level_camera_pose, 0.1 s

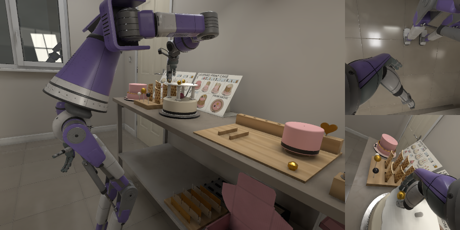R -16 64 1194, 1 100 0, -6 0 100, 29, tips 15 25 124, 24 69 125, 6 69 125, -10 41 65. L -600 545 941, -22 40 -89, -25 -90 -35, 96, tips 15 12 123, 21 -106 124, 4 -106 125, -13 -107 122. Base. Camera 1079, 1 24 97, 100 -6 0
R496516548501600500494500600029t500500500i500500500m500500500r500500500 L350636485478540411475410465096t500500500i500500500m500500500r500500500 B500500500

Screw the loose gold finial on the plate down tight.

R496516549500600500461500592029i500501500
